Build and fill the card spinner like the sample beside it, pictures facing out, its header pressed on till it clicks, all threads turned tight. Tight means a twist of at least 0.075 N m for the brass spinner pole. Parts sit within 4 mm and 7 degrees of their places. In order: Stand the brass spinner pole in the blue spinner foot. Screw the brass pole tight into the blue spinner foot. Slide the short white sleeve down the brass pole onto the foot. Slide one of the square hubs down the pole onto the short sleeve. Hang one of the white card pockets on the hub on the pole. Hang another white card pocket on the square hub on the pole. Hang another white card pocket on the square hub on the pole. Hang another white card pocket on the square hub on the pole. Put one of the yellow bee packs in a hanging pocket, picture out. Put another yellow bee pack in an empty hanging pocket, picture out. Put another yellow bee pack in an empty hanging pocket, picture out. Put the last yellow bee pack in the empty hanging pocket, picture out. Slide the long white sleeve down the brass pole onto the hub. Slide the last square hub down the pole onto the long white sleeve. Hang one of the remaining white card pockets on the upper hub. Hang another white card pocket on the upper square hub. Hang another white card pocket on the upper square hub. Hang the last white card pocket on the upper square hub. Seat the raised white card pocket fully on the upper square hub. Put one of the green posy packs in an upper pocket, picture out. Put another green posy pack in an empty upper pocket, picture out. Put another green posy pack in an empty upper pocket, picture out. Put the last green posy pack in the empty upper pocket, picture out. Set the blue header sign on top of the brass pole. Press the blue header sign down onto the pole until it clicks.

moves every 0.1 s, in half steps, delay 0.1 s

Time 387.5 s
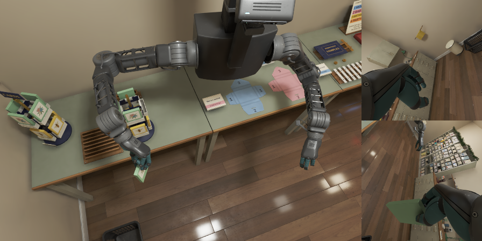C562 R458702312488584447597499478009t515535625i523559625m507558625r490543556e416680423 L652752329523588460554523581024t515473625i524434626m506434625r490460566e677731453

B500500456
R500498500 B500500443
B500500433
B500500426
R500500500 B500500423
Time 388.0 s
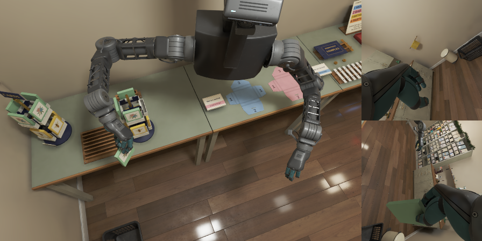C562 R436701333479584450592499460009t515535625i523559625m507558625r490543556e414680446 L629752314516588456568523570024t515473625i524434626m506434625r490460566e676731434

Rt500516495i499493498 B500500423
B500500426
B500500432
B500500441
B500500454
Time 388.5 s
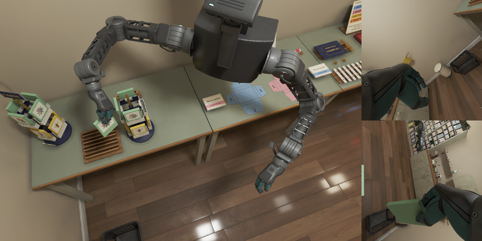C562 R411701368467584457579499438009t515535625i523559625m507558625r490543556e420680484 L593752300504588454584522550024t515473625i524434626m506434625r490460566e669731403

B500500468
B500500484
hold
hold
hold
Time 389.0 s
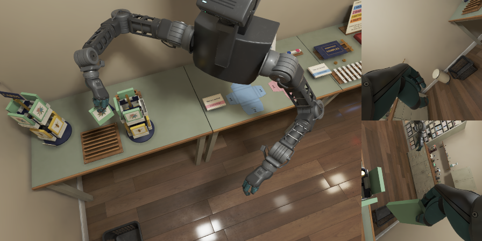C562 R405701380463584460573499432009t515534625i523559625m507558625r490543556e424680498 L581752298500588453587523543024t515473625i524434626m506434625r490460566e664731392

hold
R515488502499492498500
R533472506499482498500
R555456518499466496500
R573448532499452496500
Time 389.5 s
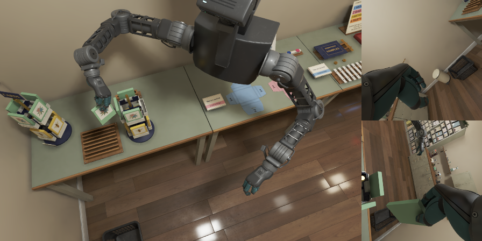C562 R410698380468584457579499438009t515534625i523559625m507558625r490543556e424680497 L581752298500588453587523543024t515473625i524434626m506434625r490460566e664731393

R584450552499444496500
R590462565501440498500
R589484577501440498500
R588502582502438499500e516536521
R583526585502438499500e521540525
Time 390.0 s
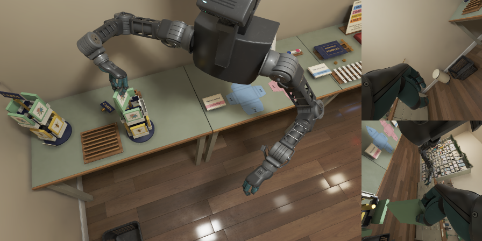C562 R432689395493584447598497483009t515534625i523559625m507558625r490543556e426684499 L581752298500588453587523543024t515473625i524434626m506434625r490460566e664731392

R576546583502440501500e526544526
R562568576501448502500e533552530
R549586567501456502500t499516495i499494498
R526600551500470500500
R507602533500484500500
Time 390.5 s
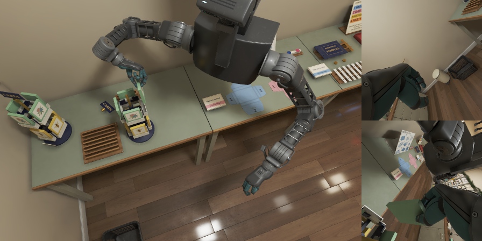C562 R449705414515584449596500528009t515534625i523559625m507558625r490543556e433697507 L581752298500588453587523543024t515473625i524434626m506434625r490460566e664731392

R490590515500494500500e531524523
R482570503501496502500
R481546497
R486528495
R493514498
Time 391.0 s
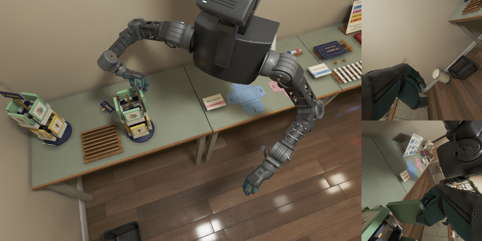C562 R447723417517584449594500533009t515534625i523559625m507558625r490543556e439703511 L581752298500588453587523543024t515473625i524434626m506434625r490460566e664731392

hold
R498500501
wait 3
R495510497499498504500
R492520494498496507500
R494526493498496507500
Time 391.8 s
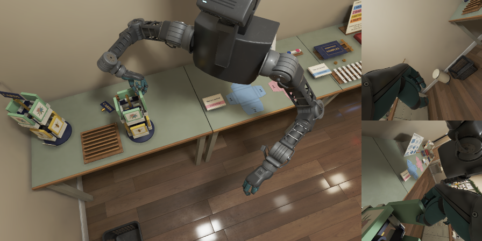C562 R445725416516585449594502533009t515534625i523559625m507558625r490543556e439703511 L581752298500588453587523543024t515473625i524434626m506434625r490460566e664731393

R496528495
R499532498
R500532500
R501530502e506500507
R501524502e504498507
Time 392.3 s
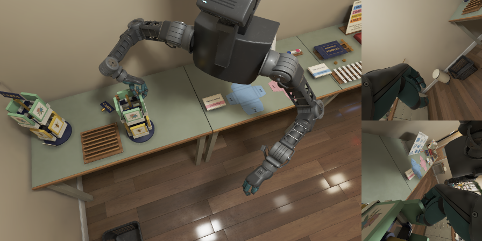C562 R445733415515585449594505535009t515534625i523559625m507558625r490543556e440704511 L581752298500588453587523543024t515473625i524434626m506434625r490460566e664731392

R501514502
hold
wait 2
Rt500512496i499496498m499492496
Rt500504499i500499500m500497499
Rt500499500i500501500m500501500
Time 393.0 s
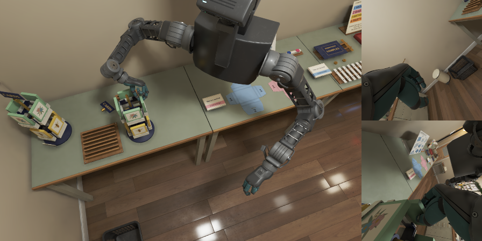C562 R445736416515585449594505535009t515534625i523559625m506558625r490543556e440704512 L581752298500588453587523543024t515473625i524434626m506434625r490460566e664731392

Rt500497500i500503500m500503500
Rt500495500i500505500m500505500
Rt500492499i500508500m500508500r500498504
Rt500495499i500504500m500506500r500497506
Rt500498499m500503500r500497507
R500498500t500501500r500499506
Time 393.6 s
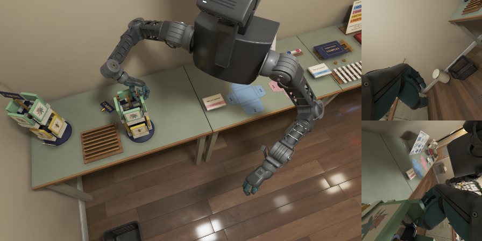C562 R445736416515585449594505535025t515526625i523567625m506566626r490541559e440704512 L581752298500588453587523543024t515473625i524434626m506434625r490460566e664731392

R498486509
R499472519
R512470528r500500501
R525476532
R530488525
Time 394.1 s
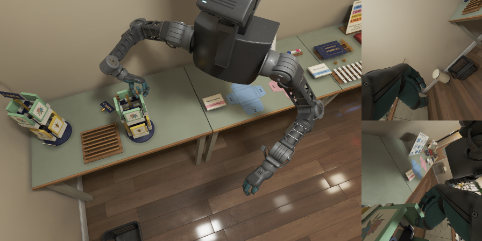C562 R445732419515585449594505535024t515527625i523566625m506567626r490540565e443705514 L581752298500588453587523543024t515473625i524434626m506434625r490460566e664731392

R523496517
R513500509500500500500
Rt501502499
hold
Rt502503499
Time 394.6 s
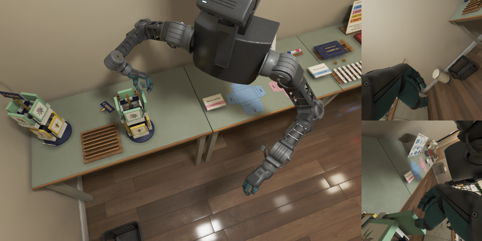C562 R450730423514585448594505534026t514526625i523566625m506567626r490540566e448708517 L581752298500588453587523543024t515473625i524434626m506434625r490460566e664731392

Rt501501500
Rt500496501i500506501m499496497
Rt500484503i498519503m499484486
Rt501471501i495531500m499479469
Rt502467498i494531497m500482461
Rt502475497i494520496m501492469
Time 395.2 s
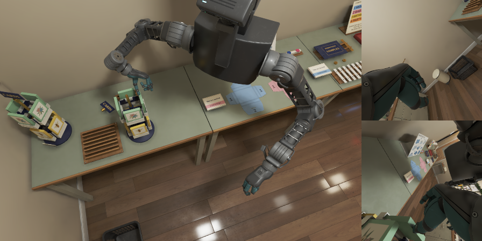C562 R450730423514585449594505535047t513507626i520592627m505547601r490540566e448708517 L581752298500588453587523543024t515473625i524434626m506434625r490460566e664731392

Rm501500482
Rm501501492
Rm500501496
R501498498t500508501i500496501
R500488484501500502500t500517502i500489502
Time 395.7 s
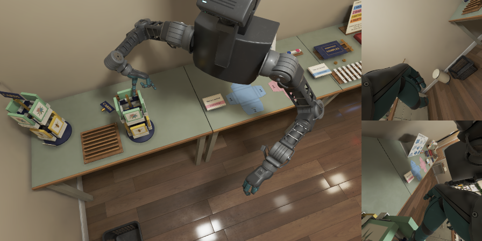C562 R450731423514585449594505534071t515488623i515605624m506544575r490540566e448708517 L581752298500588453587523543024t515473625i524434626m506434625r490460566e664731392

R496474464503504503500t500516501i500487501e458472476
R490456434507516504500t500513500i500487500e433450458
R486442411514530505500t500512500i500489500e416428444
R480434398518546505500t500512500i500488500e416412434
R474436395520560505500t500506500i500488500e427400431
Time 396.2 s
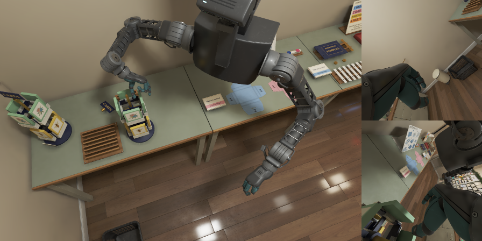C562 R448721408505588453598506521038t515511624i515585625m506544574r490540566e435699509 L581752298500588453587523543024t515473625i524434626m506434625r490460566e664731392

R469442401521568502500t500503500i500495500e442396433
R464450404521570501500t500502500i500496500
R456458413520570497500
R449466420521570494500i500495500
R444476430520570490500t500501500i500499500
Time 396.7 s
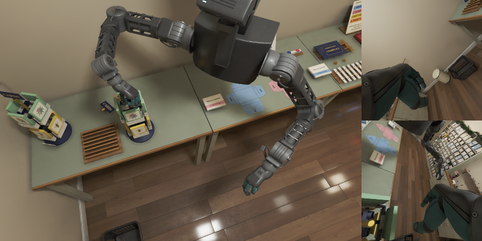C562 R438708385483596476593507465028t515517625i515576626m506544574r490540566e421672492 L581752298500588453587523543024t515473625i524434626m506434625r490460566e664731393

R440488440518570491500e492446455
R436500455516570489500
R435510468513570486500
R431518481510570485500
R432528494508570485500
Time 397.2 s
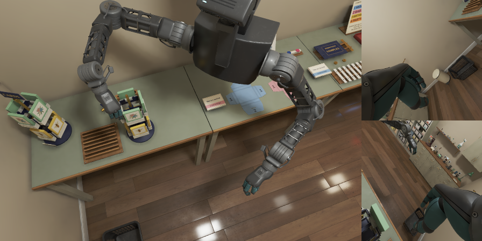C562 R423706374487599500558508419027t515518625i515575626m506544574r490540566e419658480 L581752298500588453587523543024t515473625i524434626m506434625r490460566e664731393

R431538506507570486500
R432544518505572486500
R435550528500572485500
R437556536498570486500
R438564546498570486500
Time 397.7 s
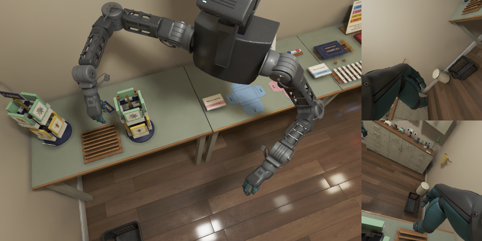C562 R406717378505600507500507400027t515518625i515575626m506544574r490540566e420663485 L581752298500588453587523543024t515473625i524434626m506434625r490460566e664730393

R440568554496570486500
R444574561492572488500
R447578566491572490500e540594562
R449580572491570490500
R449582578492570492500
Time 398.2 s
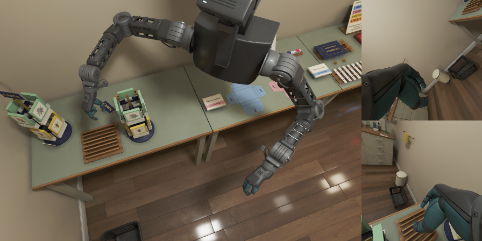C562 R392735392518598494443506418027t515518625i515575626m506544574r490540566e426686499 L581752298500588453587523543024t515473625i524434626m506434625r490460566e664731392

R453584579490572494500
R458586582489572497500
R460588583487572497500
R463588587487572499500
R467588586488572501500
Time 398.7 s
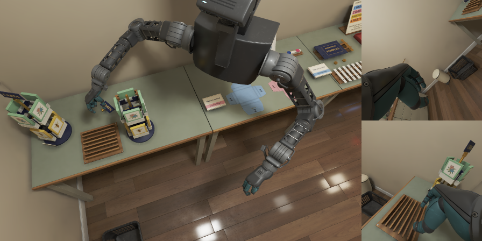C562 R380758412514595473406504467027t515518625i515575626m506544574r490540566e441705512 L581752298500588453587523543024t515473625i524434626m506434625r490460566e664731392

R469590585488570501500e573572511
R471590585488570503500e574574499
R472592586489570505500e577578485
R474594586489570507500e575580471
R476598585492566508500e566574461
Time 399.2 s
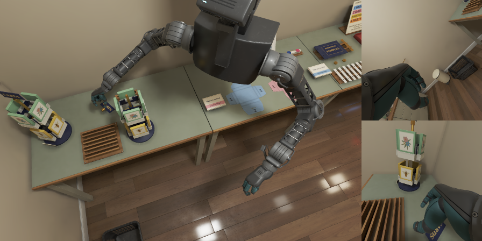C562 R372781434491592461404502527027t515518625i515575626m506544574r490540566e460724514 L581752298500588453587523543024t515473625i524434626m506434625r490460566e664731392

R476598579494558508500e554564456
R478598572496548507500e539554452
R478586558499536504500
R482574542501522502500
R485552523501512502500
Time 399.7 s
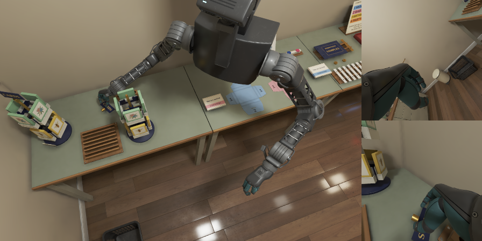C562 R366805451471589465423501564027t515518625i515575626m506544574r490540566e472739504 L581752298500588453587523543024t515473625i524434626m506434625r490460566e664731392

R490534509
R494516500
R496508499
R498502501
hold
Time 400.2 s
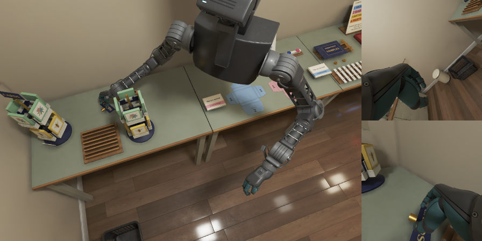C562 R364811453470589466426500567027t515518625i515575626m506544574r490540566e472741499 L581752298500588453587523543024t515473625i524434626m506434625r490460566e664731392

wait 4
R498500501
hold
hold
hold
R494520493t500505500i500495500
R486540485
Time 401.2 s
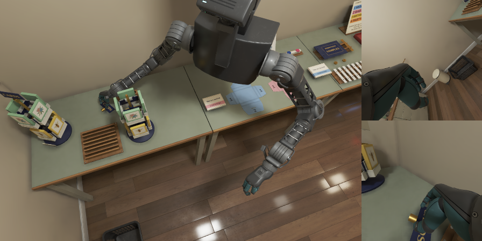C562 R364812453470589466426500567026t515518625i515575626m506544574r490540566e472741499 L581752298500588453587523543024t515473625i524434626m506434625r490460566e664731392

R483546482t500505500i500495500
R486536485t500505500i500495500e480504470
R492522494t500505500i500495500
Rt500505500i500494500
R502502499t500505500i500494500
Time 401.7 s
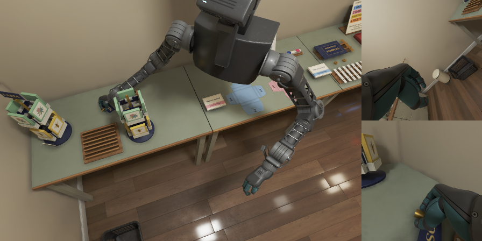C562 R360820450470589466426500567014t515526625i516567626m506544574r490540566e468743492 L581751298500588453587523543024t515473625i524434626m506434625r490460566e664731392

Rt500505500i500494500
Rt499505500i500494500
Rt500504498i501494498
Rt501513496i502487495m500500497r500500498
Rt502521492i503480491r500500497
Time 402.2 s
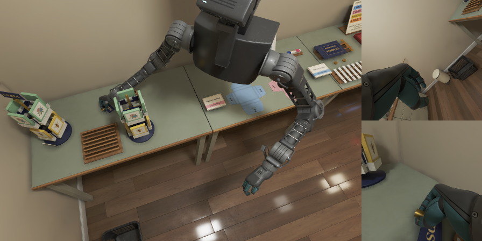C562 R361820450470589466426500567008t515529625i516561626m506544574r490540566e468743492 L581752298500588453587523543024t515473625i524434626m506434625r490460566e664731392

Rt502523492i503479491m500500497r500500497
Rt502523492m500500497r500500497
R500496500m500500497r500500497
R499480496500498500500m500500497r500500497
R497458488502494499500m500500497r500501497
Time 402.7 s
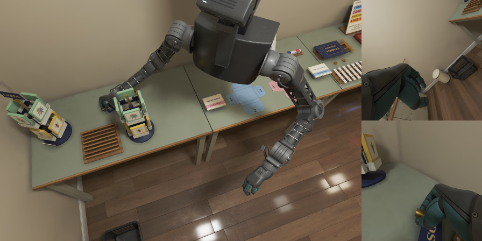C562 R361820450470589466426500567006t515531624i516560625m506544569r490540561e468743492 L581752298500588453587523543024t515473625i524434626m506434625r490460566e664731393

R491430467507478496500
R488410441514460492500m500500497r500501498
R488400425520444490500e433440543
R492402417524434489500t503522492m500500497r500501498e419428538
R495406421525430493500e417420529
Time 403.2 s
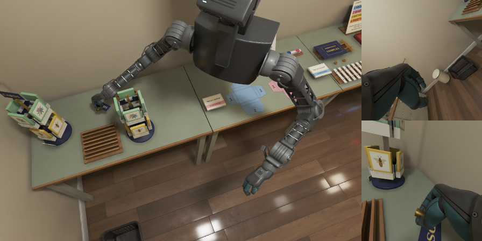C562 R359800438484594469409498541007t515531624i516560625m506544565r490542557e460736499 L581751298500588453587523543024t515473625i524434626m506434625r490460566e664731393

R497410422526430495500e417418516
R499412421527432499500e421416505
R502412423527432501500
R504410424526432505500
R508410423525430508500
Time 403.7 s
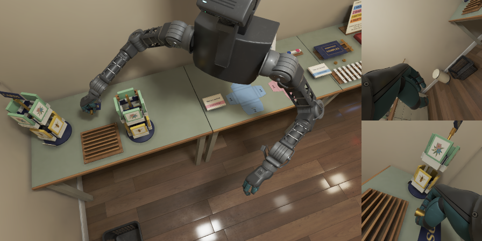C562 R359777419498599488402496482006t515531624i516560625m506544564r490542556e440715502 L581752298500588453587523543024t515473625i524434626m506434625r490460566e664731393

R513412426523430510500
R516410429523432515500
R520412435519432518500e463418485
R525414439518432520500
R528418445516432521500
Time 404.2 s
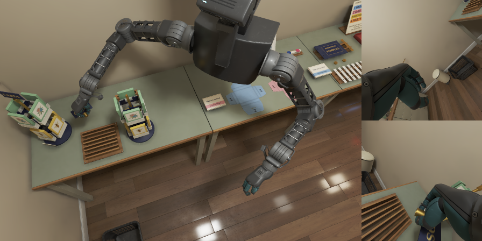C562 R363754401486599504431494428006t515531624i516560625m506544563r490542556e427694498 L581751298500588453587523543024t515473625i524434626m506434625r490460566e664731393

R532420450515432523500
R538422457511432526500
R542426464507432527500
R544430471505432528500
R546434479502432529500
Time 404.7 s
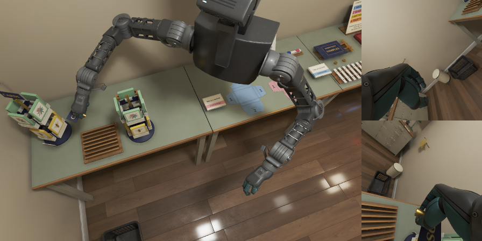C562 R372734390463593499485493401006t516531624i516560625m506544563r490542556e425687497 L581752298500588453587523543024t515473625i524434626m506434625r490460566e664731393

R553438488498432532500
R557444495496434530500
R559450503492434531500
R558452509489432530500
R563460518485432529500e537552523
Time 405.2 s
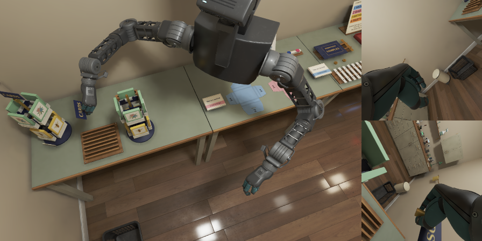C562 R385719387447579469543494410006t516531624i516560625m506544563r490542556e431697502 L581752298500588453587523543024t515473625i524434626m506434625r490460566e664730393

R565462524483434528500e538552519
R564470530478434525500e541558514
R563474535475434521500e541558505
R563482541472434520500e539556500
R563488543471434516500e534550495
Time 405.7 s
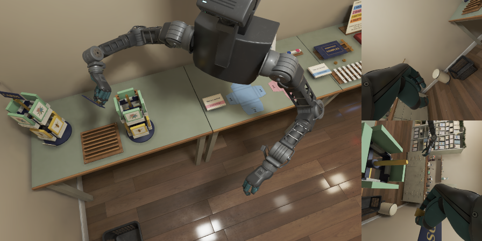C562 R402709393461558429586495450006t516531624i516560625m506544563r490542556e441711507 L581751298500588453587523543024t515473625i524434626m506434625r490460566e664731392

R560496546470434512500e528544488
R558498544469434508500e519534485
R556506547469436506500e514528484
R554512547468438503500e512526484
R552522546473446499500e513524488
